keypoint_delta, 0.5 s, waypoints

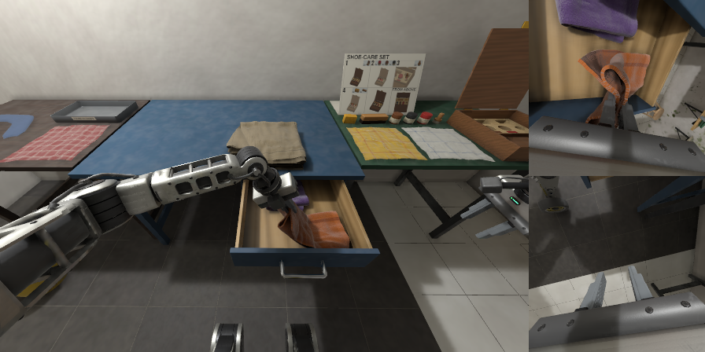R 512 383 217, 0 100 9, 0 -9 100, 40. L 78 436 295, 51 86 -1, 86 -51 0, 7. Base. Head 0 45. Camera 1245, 0 71 71, 100 0 0

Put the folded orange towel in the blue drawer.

L459555500458525501462513501 B500500500 E500500
